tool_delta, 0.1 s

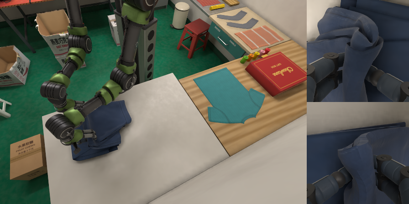R -368 771 375, 43 88 21, 79 -48 38, 4, tips 0 -9 142, 12 12 145, -12 12 145. L -289 771 212, 43 88 21, -79 48 -38, 3, tips 0 8 141, 12 -12 145, -12 -12 145. Base. Camera 865, 4 87 50, 100 -5 0

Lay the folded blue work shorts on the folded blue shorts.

R500487504495500500496t500521488i500479490m500479490 L500513503505500500497t500480488i500519491m500519491 B500500500
